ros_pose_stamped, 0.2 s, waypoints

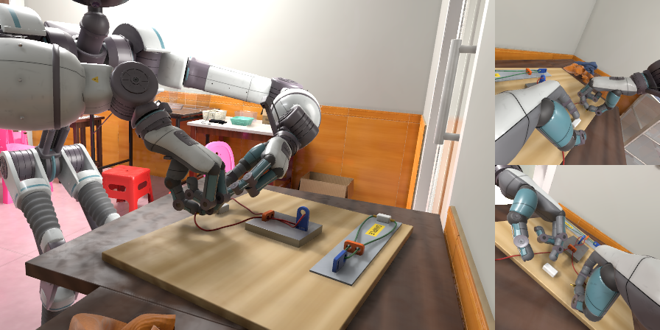R 746 -113 810, 6 3 -100, 94 33 6, 0, tips 24 47 133, 28 66 135, 9 56 79. L 718 -4 839, -42 -72 -55, -87 50 1, 15, tips 22 -33 153, 23 -83 155, 8 -54 93. Base. Camera 1256 -578 1078, -63 74 -24, 75 66 6
right_pose: {position: {x: 0.7460, y: -0.1134, z: 0.8101}, orientation: {x: 0.580, y: 0.814, z: 0.028, w: 0.014}}
right_gripper: {position: 0.0000}
right_thumb: {thumb_x: 0.0242, thumb_y: 0.0475, thumb_z: 0.1329}
right_index: {index_x: 0.0277, index_y: 0.0658, index_z: 0.1352}
right_middle: {middle_x: 0.0090, middle_y: 0.0556, middle_z: 0.0788}
left_pose: {position: {x: 0.7178, y: -0.0041, z: 0.8387}, orientation: {x: 0.443, y: -0.761, z: 0.235, w: 0.410}}
left_gripper: {position: 0.0152}
left_thumb: {thumb_x: 0.0216, thumb_y: -0.0330, thumb_z: 0.1528}
left_index: {index_x: 0.0231, index_y: -0.0829, index_z: 0.1546}
left_middle: {middle_x: 0.0083, middle_y: -0.0543, middle_z: 0.0931}
base: {forward: 0.0000, left: 0.0000, turn_left: 0.000}

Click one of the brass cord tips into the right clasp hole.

right_pose: {position: {x: 0.7424, y: -0.1048, z: 0.8062}, orientation: {x: 0.662, y: 0.748, z: 0.036, w: 0.023}}
right_thumb: {thumb_x: 0.0248, thumb_y: 0.0519, thumb_z: 0.1310}
right_index: {index_x: 0.0284, index_y: 0.0606, index_z: 0.1322}
right_middle: {middle_x: 0.0090, middle_y: 0.0556, middle_z: 0.0787}
left_pose: {position: {x: 0.7177, y: -0.0038, z: 0.8390}, orientation: {x: 0.443, y: -0.761, z: 0.235, w: 0.410}}
left_gripper: {position: 0.0155}
left_thumb: {thumb_x: 0.0215, thumb_y: -0.0331, thumb_z: 0.1529}
left_index: {index_x: 0.0230, index_y: -0.0832, index_z: 0.1546}
left_middle: {middle_x: 0.0083, middle_y: -0.0540, middle_z: 0.0934}
base: {forward: 0.0000, left: 0.0001, turn_left: 0.000}
